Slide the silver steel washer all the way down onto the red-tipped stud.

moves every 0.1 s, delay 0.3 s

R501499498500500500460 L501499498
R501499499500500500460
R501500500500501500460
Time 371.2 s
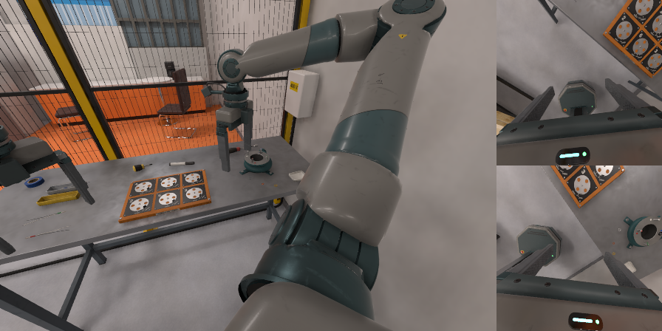C535 R497584374500600500545500589128e579500357 L401585311500600500546500589128e385539230

R501503503500504500460
R502507508500508500460
R504513514500513500477 L500499499
R505518520500518500500
R506522524501521500500
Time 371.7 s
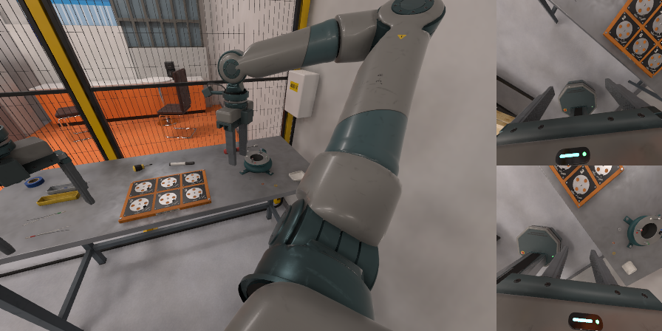C535 R497584375500600500548500588044e579500357 L401585311500600500546500589128e385539230

R506524527501523500500
R506524527501524500500
R506524528501524500500
R507524528501524500500
R507524528501524500500
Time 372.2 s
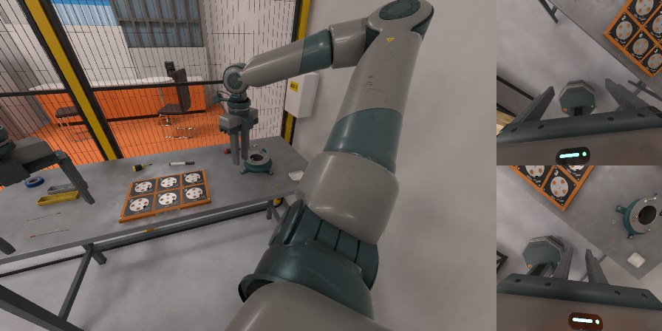C535 R498593384500600500570500571032e577502359 L401585311500600500546500589128e385539230

R507525528501524500500
R506525528501524500500e487508512
R506525527500524500500e487509513
R506525527501524500500
R506525527501524500500
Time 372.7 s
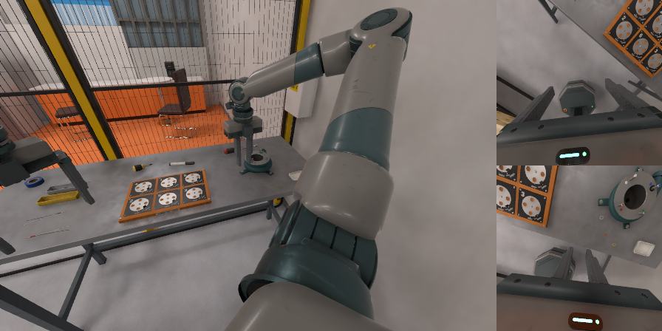C535 R501604397500600500590500543032e574505363 L401585311500600500546500589128e385539230

R507526527501524500500
R507526527501524500500
R506526527501524500500
R506527526501522500500
R506530526501519500500
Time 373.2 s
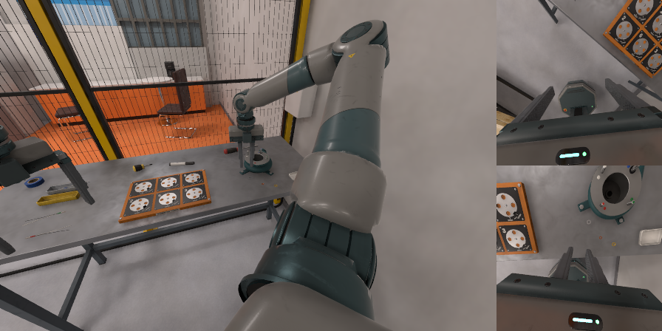C535 R503615409500600499600500508032e569509368 L401585311500600500546500589128e385539230

R506532526501514501500
R506534526e492530516
R505531522e492530515
R505525517
R503518511
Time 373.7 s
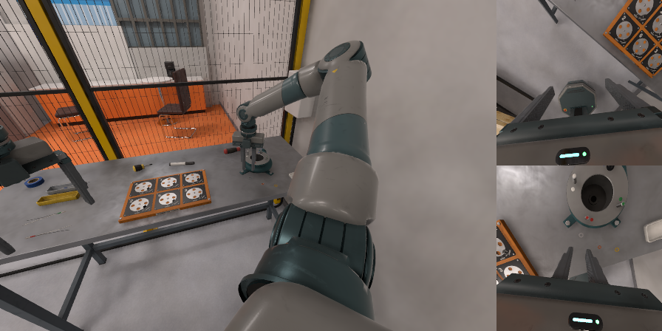C535 R505628420500600500598500480032e565518374 L401585311500600500546500589128e385539230

R502510506
hold
hold
hold
hold
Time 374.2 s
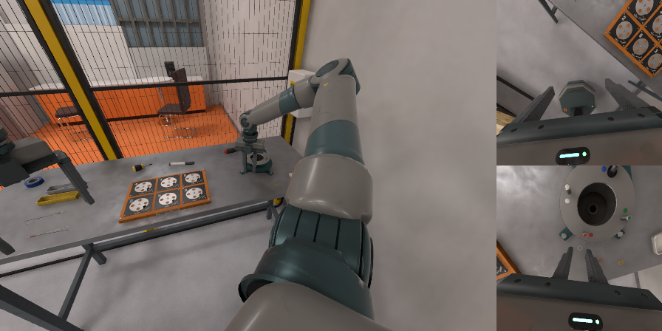C535 R507638427500600500598500479032e563527378 L401585311500600500546500589128e385539230

hold
hold
R501497497
hold
R501497497
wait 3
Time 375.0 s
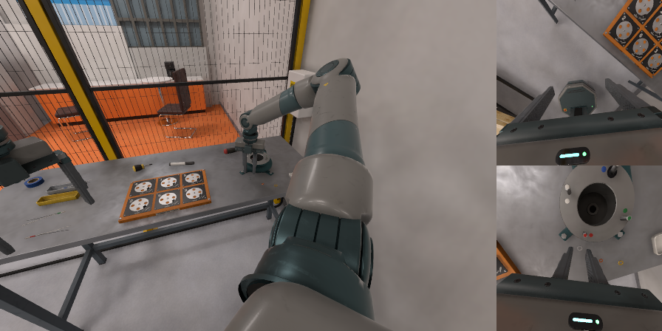C535 R507638427500600500598500479032e564527378 L401585311500600500546500589128e385539230

R501499498
R501501498
R501505498
R501510498
R501515498
R501517498
R501516498
R501512499
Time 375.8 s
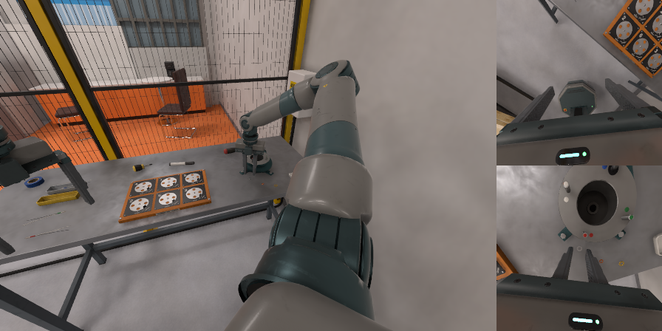C535 R507640426500600500598500479032e564528379 L401585311500600500546500589128e385539230

R501509498
R500506498
R500503499
R501502499
hold
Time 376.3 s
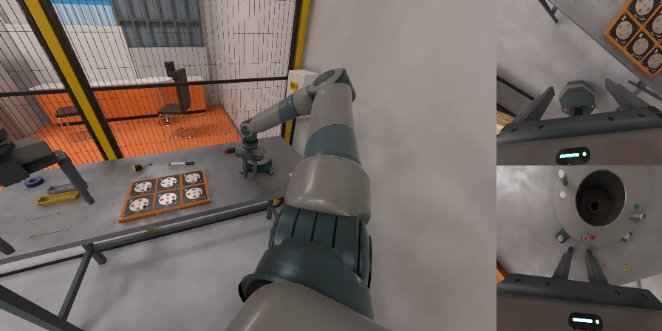C535 R507646426500600500598500479032e563533380 L401585311500600500546500589128e385539230

R501502499500500500500
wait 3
R501501499500500500468
R501500499
hold
hold
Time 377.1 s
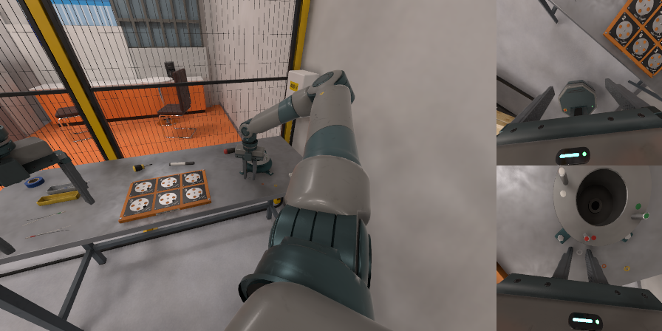C535 R507647427500600500598500479032e563534381 L401585311500600500546500589128e385539230

hold
R501499498
R501497498
R501492498
R501485498
R500474498e498483496
R500464497
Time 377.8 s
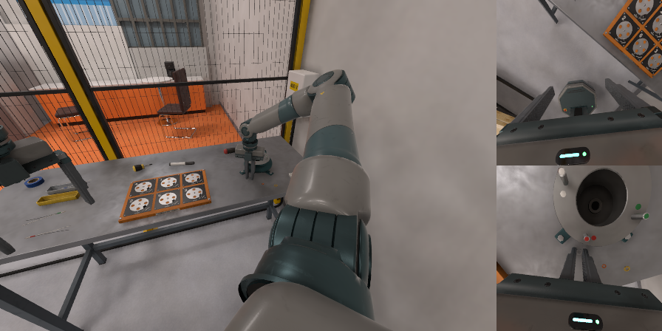C535 R507647426500600500598500479015e563533380 L401585311500600500546500589128e385539230

R500454497
R501447499
R504443506
R507444513
R510457524e497493498
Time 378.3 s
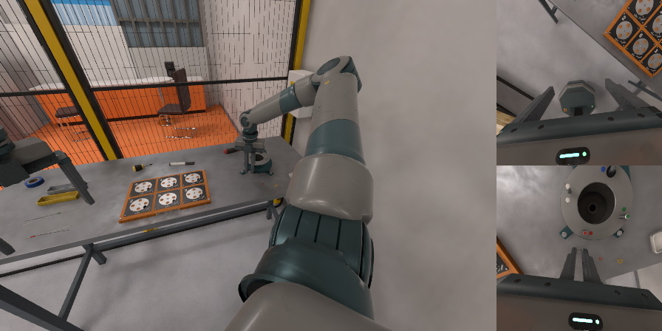C535 R507634426500600500598500479015e564526378 L401585311500600500546500589128e385539230

R513473532
R514489534
R512499530
R509505520
R506507511
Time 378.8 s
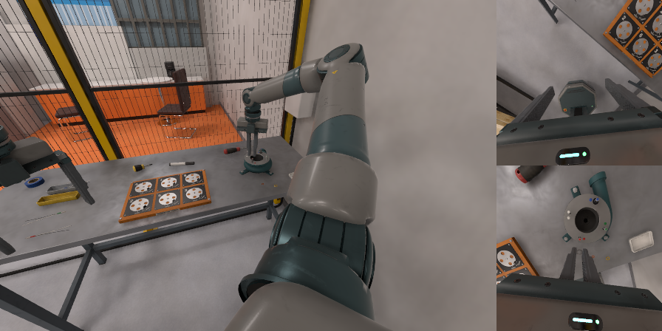C535 R510616435500600500598500479015e565519375 L401585311500600500546500589128e385539230

R503506504
hold
R501501499
hold
R501499499
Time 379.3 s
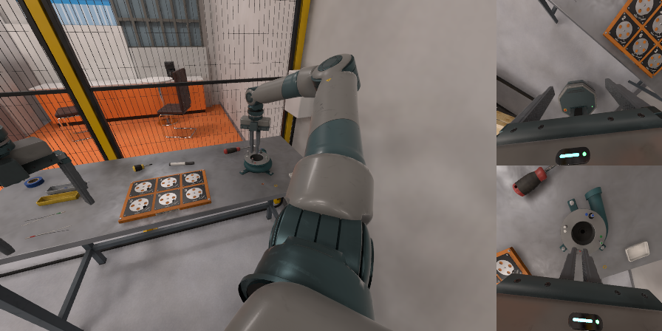C535 R513619442500600500598500479015e563524377 L401585311500600500546500589128e385539230

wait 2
R500499498
R499500497
R498501494
R496503491
R495506490
R494508490
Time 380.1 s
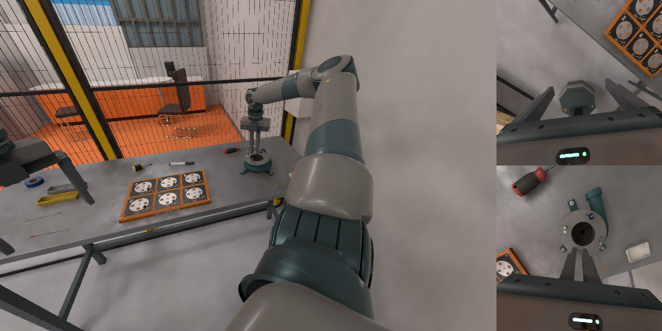C535 R513619442500600500598500479015e563525378 L401585311500600500546500589128e385539230

R496509493
R498509495
R500506497
R500503498
hold
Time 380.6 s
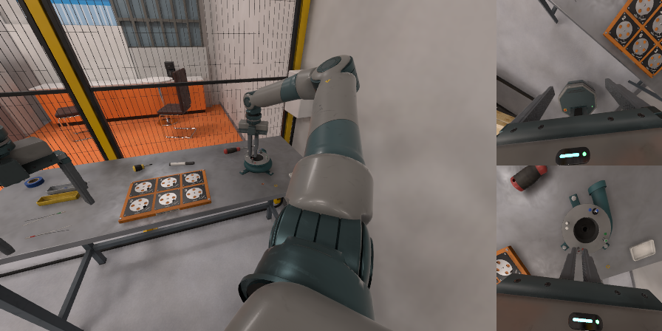C535 R510622439500600500598500479015e563525378 L401585311500600500546500589128e385539230

hold
R501499498
hold
hold
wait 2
R501499498
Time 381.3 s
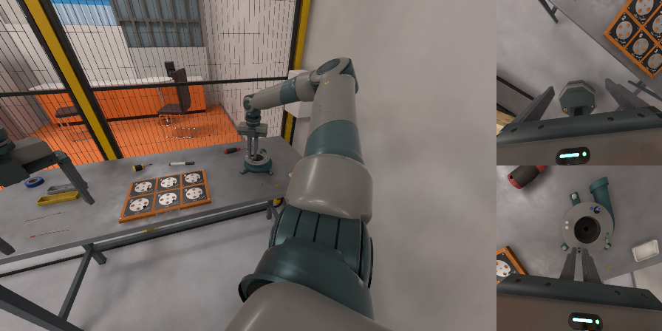C535 R510624439500600500598500479015e563526378 L401585311500600500546500589128e385539230

R501500498
R501501498
R501501498
R501501499e495501502
R501501499
R501501498
R501502498
hold
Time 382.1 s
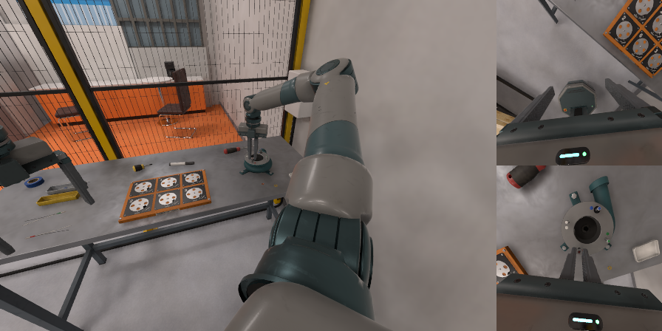C535 R510625439500600500598500479015e563527378 L401585311500600500546500589128e385539230

hold
hold
hold
R501499498
R501501498
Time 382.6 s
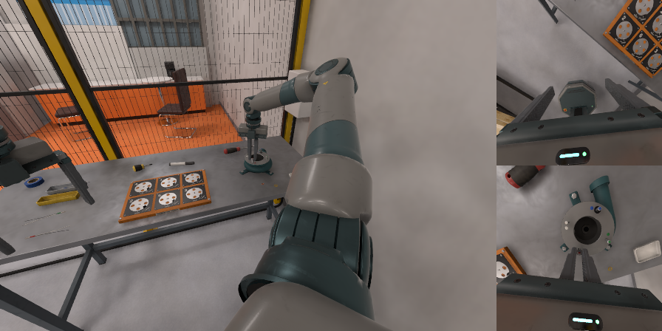C535 R510626439500600500598500479015e562526378 L401585311500600500546500589128e385539230

R501506498
R501510498
R501511498
R501510498
R501506498
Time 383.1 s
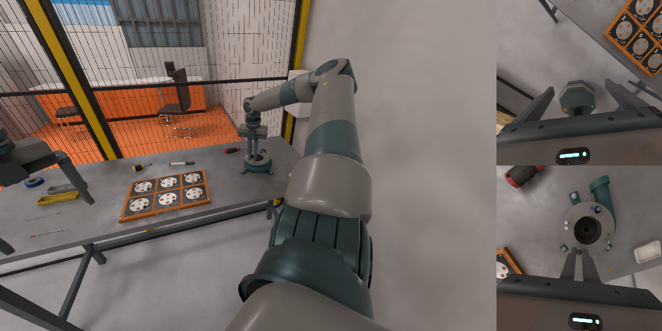C535 R510627439500600500598500479015e562527379 L401585311500600500546500589128e385539230

R501503498
hold
R501499498500500500515
R501499498
hold
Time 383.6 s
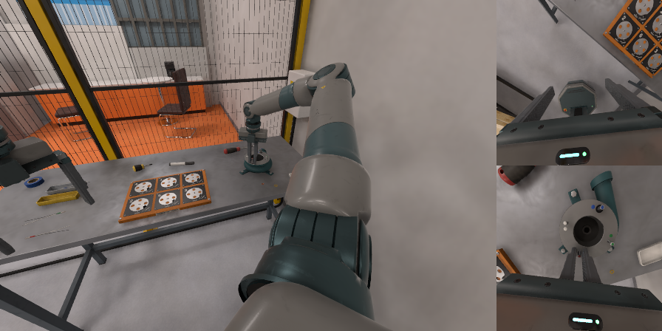C535 R510631439500600500598500479015e562529379 L401585311500600500546500589128e385539230

hold
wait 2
R501498498500500500510
R501496498
R501491498
R501484499
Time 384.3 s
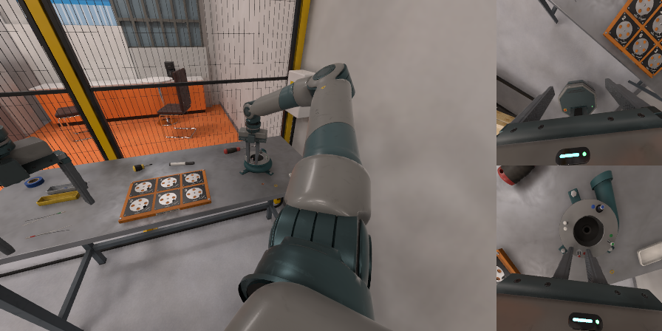C535 R510631439500600500598500479030e562530380 L401585311500600500546500589128e385539230

R500473498
R500464497
R499456493e500476491
R499452487
R497454481
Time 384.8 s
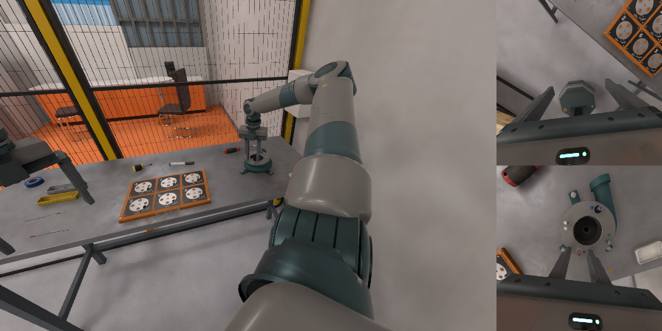C535 R510627439500600500598500479040e562527379 L401585311500600500546500589128e385539230

R496460476
R496470477
R497479481
R499488487
R499493492
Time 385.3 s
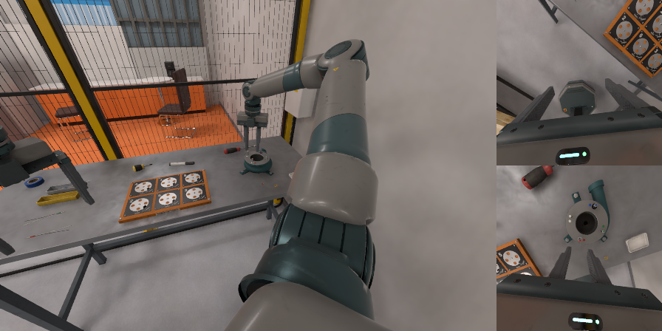C535 R509609434500600500598500479040e565516374 L401585311500600500546500589128e385539230

R500496496
hold
hold
hold
hold
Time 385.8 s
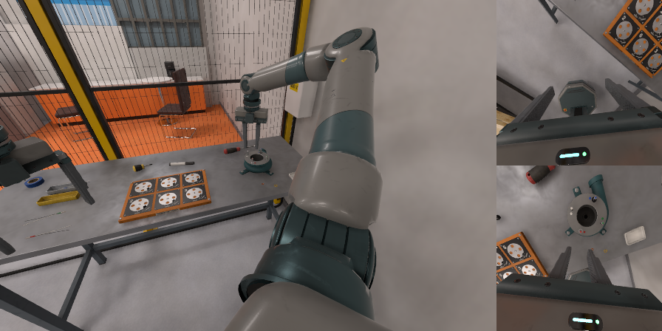C535 R508604429500600500598500479040e566512371 L401585311500600500546500589128e385539230

hold
hold
hold
hold
hold
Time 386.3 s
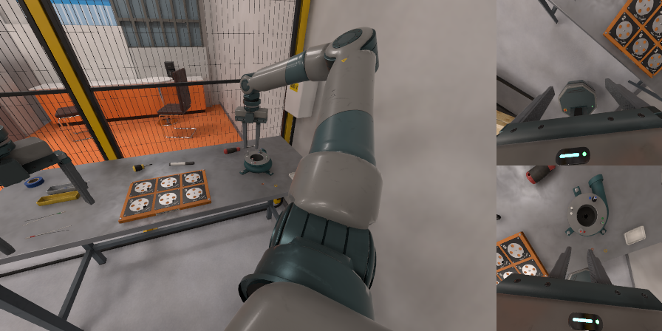C535 R508604429500600500598500479040e566512371 L401585311500600500546500589128e385539230

hold
hold
hold
hold
hold
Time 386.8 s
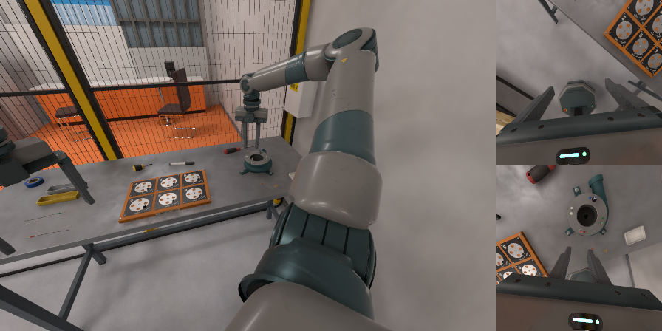C535 R508604429500600500598500479040e566512371 L401585311500600500546500589128e385539230

done
